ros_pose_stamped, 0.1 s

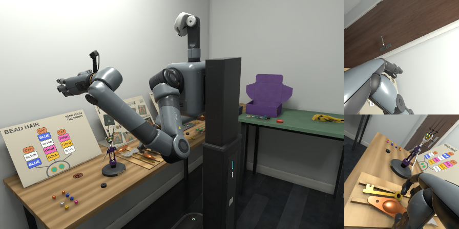R 281 145 836, 4 13 -99, 38 91 14, 25, tips 18 17 108, 27 75 108, 6 44 75, -13 40 67. L 283 491 1298, 88 -46 9, -47 -82 33, 96, tips 17 13 122, 29 -106 123, 6 -107 125, -18 -107 121. Base. Camera -548 908 1378, 61 -74 -28, -78 -63 -4
right_pose: {position: {x: 0.2813, y: 0.1455, z: 0.8359}, orientation: {x: 0.196, y: 0.978, z: 0.068, w: 0.005}}
right_gripper: {position: 0.0254}
right_thumb: {thumb_x: 0.0175, thumb_y: 0.0173, thumb_z: 0.1079}
right_index: {index_x: 0.0265, index_y: 0.0745, index_z: 0.1085}
right_middle: {middle_x: 0.0056, middle_y: 0.0439, middle_z: 0.0751}
right_ring: {ring_x: -0.0131, ring_y: 0.0402, ring_z: 0.0668}
left_pose: {position: {x: 0.2832, y: 0.4915, z: 1.2983}, orientation: {x: 0.672, y: -0.049, z: 0.678, w: 0.295}}
left_gripper: {position: 0.0960}
left_thumb: {thumb_x: 0.0168, thumb_y: 0.0126, thumb_z: 0.1220}
left_index: {index_x: 0.0291, index_y: -0.1059, index_z: 0.1235}
left_middle: {middle_x: 0.0056, middle_y: -0.1069, middle_z: 0.1246}
left_ring: {ring_x: -0.0180, ring_y: -0.1070, ring_z: 0.1210}
base: {forward: 0.0000, left: 0.0000, turn_left: 0.000}

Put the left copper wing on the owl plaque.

right_pose: {position: {x: 0.2804, y: 0.1452, z: 0.8308}, orientation: {x: 0.192, y: 0.979, z: 0.068, w: 0.004}}
right_thumb: {thumb_x: 0.0174, thumb_y: 0.0171, thumb_z: 0.1083}
right_index: {index_x: 0.0267, index_y: 0.0747, index_z: 0.1085}
right_middle: {middle_x: 0.0056, middle_y: 0.0439, middle_z: 0.0746}
right_ring: {ring_x: -0.0131, ring_y: 0.0409, ring_z: 0.0670}
left_pose: {position: {x: 0.2831, y: 0.4914, z: 1.2983}, orientation: {x: 0.672, y: -0.050, z: 0.678, w: 0.295}}
